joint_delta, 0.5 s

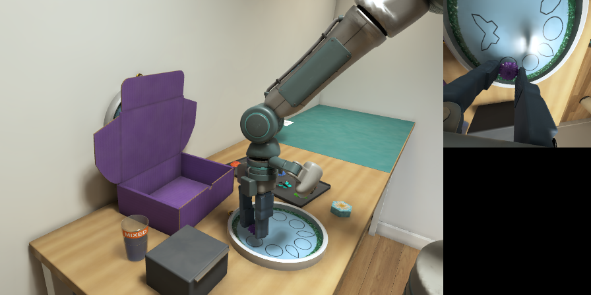R joints -21 26 114 6 45 -58, 454 187 869, -12 4 -99, -96 26 12, 34. Torso joints 110. Base. Camera 162 686 1292, 60 -71 -37, -75 -66 5

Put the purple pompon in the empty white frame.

R499520507503474497497 B500500500
